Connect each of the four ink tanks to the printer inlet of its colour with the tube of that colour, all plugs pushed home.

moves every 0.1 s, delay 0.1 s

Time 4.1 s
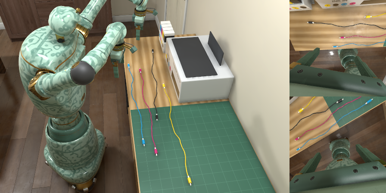C544 R468711518500600500487500401110e440662447 L490711606495600501486500401110e440663649

B490546569
B490544566
B491540559
B493533549
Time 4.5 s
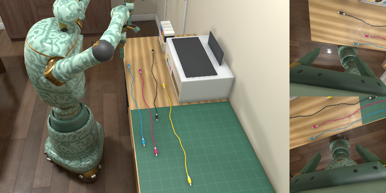C544 R468711559500600500507500400110e455662483 L472711649495600499506500400110e414663681

B495524537
B497514522
hold
hold
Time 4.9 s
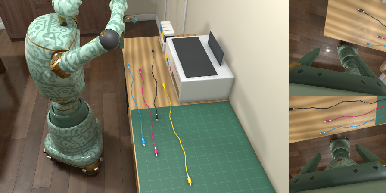C544 R465711578500600499516499401110e460662505 L461711668495600499516499401110e397663696

hold
hold
hold
R509508478500509497460 L504513491501495495460e502510506
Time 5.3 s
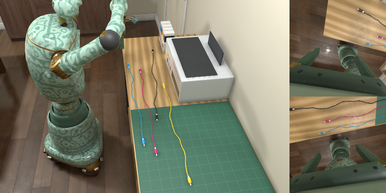C544 R465711577500600500516500401110e460662505 L461711667495600499515500401110e397663696

R519517454500517494460 L510525481502490489460e506521511
R523522444499520494460 L512529476503488487460e509524511
R522521445498521494461 L513528477503488488464e512520507
R521520446498521493500 L513528478503488489500
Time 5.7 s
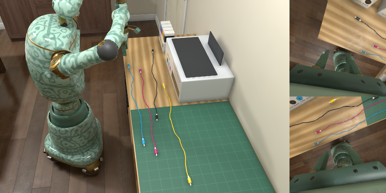C544 R473718559507600498492499400044e459665491 L465721659509600503529500404038e399669699

R521520446497521493500 L514527477503489489500
R522521444497521494500 L514526475504489489500
R521520444497521494500 L515525475504488490500
R521520444496522494500 L515523474504488492500
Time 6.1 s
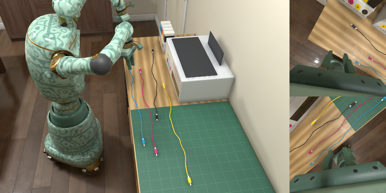C544 R482727536515599492462498407031e453672473 L471733650524597511545499411034e407671697

R520520444495522495500 L515522473504488492500
R520520444495521495500 L515522473504488493500
R520520444495521495500 L515521472504488494500
R519520443495521496500 L516519472504488494500
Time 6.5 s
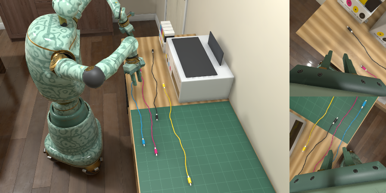C544 R491736512518596481435497424031e446679461 L478743638530593522560499420034e422667685

R519520443495520496500 L515518471503488495500
R518520444494520496500 L514517470503487495500
R517519444494520496500 L513516470503487496500
R517519443495520496500 L512515469503487497500
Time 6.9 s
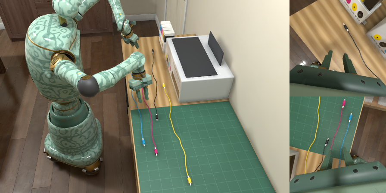C544 R499745488516594469415497447031e441685454 L484751625531589533574498433034e436666666

R517519443495520497500 L512515468502486498500
R516520443494519497500 L511514468502486498500
R516519443494519497500 L510513468502485499500
R515519444495518498500 L508512467501485500500
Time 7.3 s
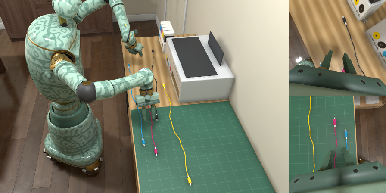C544 R506754464509591459404497473031e439691451 L489758612526587542587499450034e445669644

R514518446495517498500 L507510467501485500500
R512516451495515498500 L506509470500486500500
R511513457496513498500 L504508473500488500500
R508509468497510498500 L502505480500491500500
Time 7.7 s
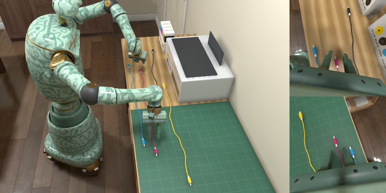C544 R512762442500588453400498497031e442695452 L492763598515587548596500471034e449676625

R505505480497506499500 L501502488499494500500
R502502491 L500501495
R501499498 L500500499
R500499500500500499500
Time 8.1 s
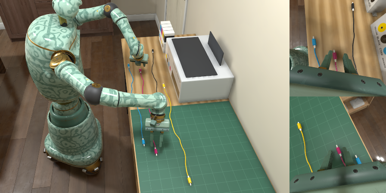C544 R514764435497587450400499505031e446697455 L493764593511587548598500478034e449681618

R500499500
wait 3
L499499500
R499499501
hold
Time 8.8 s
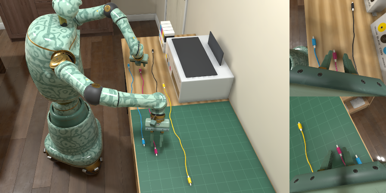C544 R514764435498587450400500505031e445697455 L493764593511587548598500478034e449681618

hold
hold
R499510498500499500500 L497511499e499502494
R498521497500498500500 L495522497e500508489
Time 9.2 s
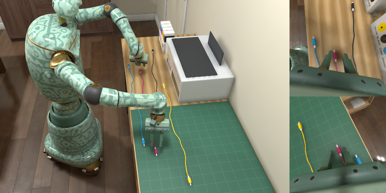C544 R514764435498587450400500505031e445697454 L493764593511587548598500478034e449681618

R499524497 L496524497
R500519498500499500500 L498520499
R499513500 L498514501
R499507501 L499508500
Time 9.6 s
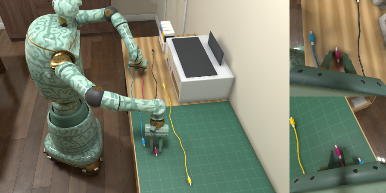C544 R513774434498587450400500503031e446701455 L491774592511587548598500478034e450685615

hold
R500500500
R500499500500500500469 L500500500500500499466
hold
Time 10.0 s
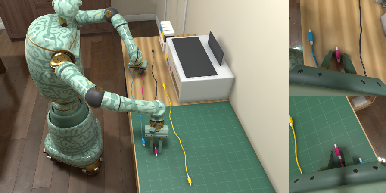C544 R513775434498587450400500503031e447702455 L491775592511587548598500478034e450686615

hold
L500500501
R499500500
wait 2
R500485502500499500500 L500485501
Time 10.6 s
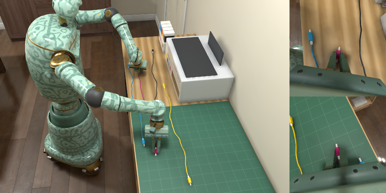C544 R513775434498587450400500503012e446702455 L491775592512587548598499478012e450686615

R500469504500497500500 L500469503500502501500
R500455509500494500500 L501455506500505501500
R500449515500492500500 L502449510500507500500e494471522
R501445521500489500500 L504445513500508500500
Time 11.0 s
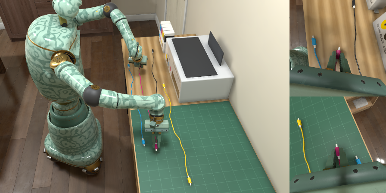C544 R514764436501587450400500498012e444697453 L492764593513587548597500474013e448678618

R501443526500487500500 L504444516500510501500
R500445531501486500500 L503445518501510501500
R500448535501486500500e494473504 L502448519501510500500
R500451540500485501500e497474507 L502452522500511500500
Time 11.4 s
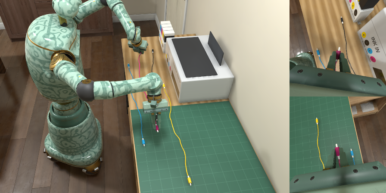C544 R514740447511587452402501480012e439688452 L494740600519587546592500461012e443665629

R499454545500485501500e500477509 L502455525500511501500
R499459549500485500500e502478511 L502460527500511501500
R499463552501484500500 L502464528500511500500
R498468556501484501500 L501469530500511500500
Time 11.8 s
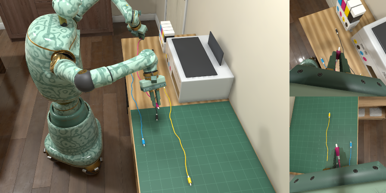C544 R514721465521587455409500459012e439677455 L495721610526587541584500446012e437656643

R498474558500484500500 L501474531501511500500
R499480561500483500500 L502480532500511500500
R499485562501483500500 L502486532500511500500
R499491563501483500500 L503492533500511500500
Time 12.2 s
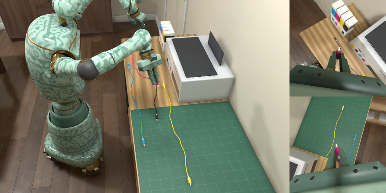C544 R513709490531587461422500438012e442669463 L496709623533587536574500433012e430654658

R500496564501483500500 L503496534500511500500
R501502565500483500500 L504502534500511500500
R502508565500483500500 L505508533500511500500
R503514563501483500500 L506514533501511500500
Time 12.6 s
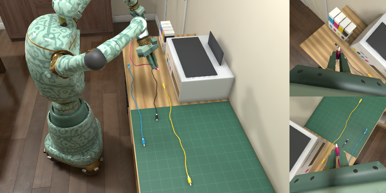C544 R513707517539587470439499420012e449664475 L497708637539587530561500421012e426659673

R505519562501484500500 L507518532501511500500
R507525560501484500500 L508524531500511500500
R508530558501483500500 L509529530500511500500
R509535554501484500500 L511534529500510500500
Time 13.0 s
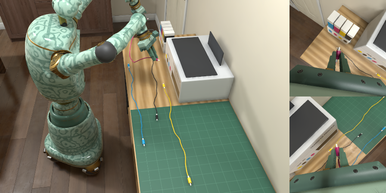C544 R515715543545587480460499408012e458666489 L501715651543587523547500412012e422670686

R511538550501484499500 L512537527500510499500
R513543546501484499500e520531527 L514541525500510499500
R514546542501485499500 L515544522500510499500
R515548537501486499500 L515546520500510500500
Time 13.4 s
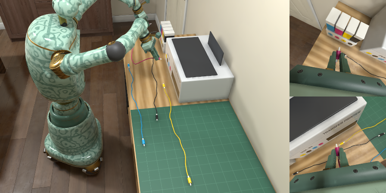C544 R519731565548587491483499401012e467676502 L506731663547587516533500406012e420684695

R515547532501487499500 L515545517500509500500
R514542524501489499500 L514540514500507499500
R512538518501491499500 L512536510500506499500
R511534514501492500500 L511531508500505499500
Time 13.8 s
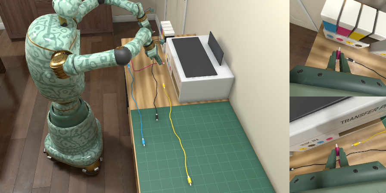C544 R525750579550587500502499400012e472689512 L513751671548587510521500402012e421696697

R510530511500493500500 L510527506500505499500
R508522508500495499500 L507520504
R505514504501497499500 L504513503500502500500
R502506502 L502505501
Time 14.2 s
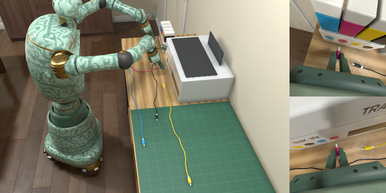C544 R529762584549587505512499401012e473698517 L518763674550587507514499401012e423702696

hold
hold
R499500499
hold
hold
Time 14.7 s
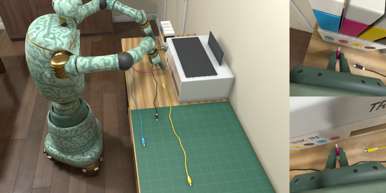C544 R530764585550587507513500401012e474699517 L518764674550587506513499401012e424703696

hold
R500499499 L500499499
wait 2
L499499500
hold
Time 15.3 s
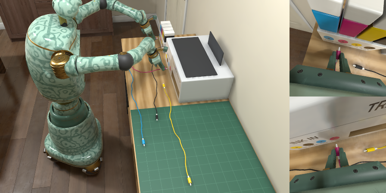C544 R530764585550587507513500401012e474699517 L518764674550587506513499401012e424703696

L497492500501501500500
L494480501
L493482502501501499500
L497500503500500499500
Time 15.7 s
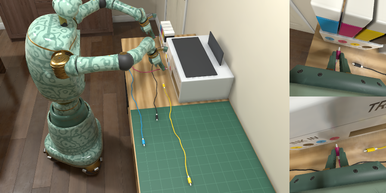C544 R530764585550587507513500401012e474699517 L517759674550586507512500401012e423702697

R499500500 L501518502499500499500
L503527500499501500500
L502525499e506508496
L501520499500501501500
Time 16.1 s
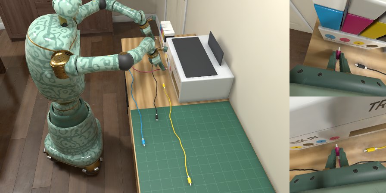C544 R530764585549587507513500401012e474699517 L517767675550586505511500401012e422704697

L500513500
L500509500
L500505500500500500520
hold
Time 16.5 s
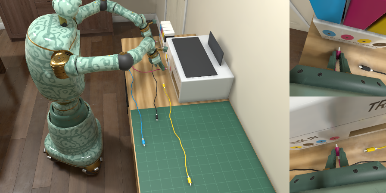C544 R530764585550587507513500401012e474699517 L518773675550587505511500401017e424707696

hold
hold
hold
hold
L500500500500495500500
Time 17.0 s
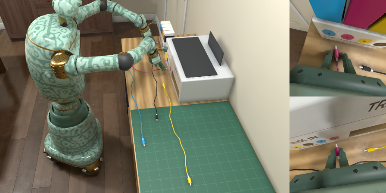C544 R530764585550587507513500401012e474699517 L518773675550587505511500401032e424707696

L501501501500491500500
L501501501500489500500
L501501502500488500500
L501501502500488499500
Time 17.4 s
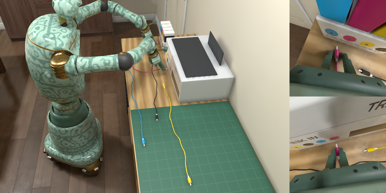C544 R530764585550587507513500401012e474699517 L518774675548587511523499403032e426707695

L500501501501489499500
L500501501501491500500
L500500500500494500500
L500500501500497500500
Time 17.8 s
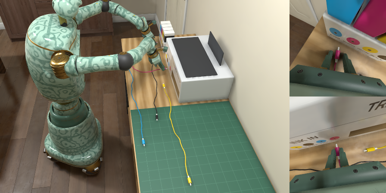C544 R530764585550587507513500401012e474699517 L519774676547586519537500407032e428707692

hold
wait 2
L499499499500500500468
hold
hold
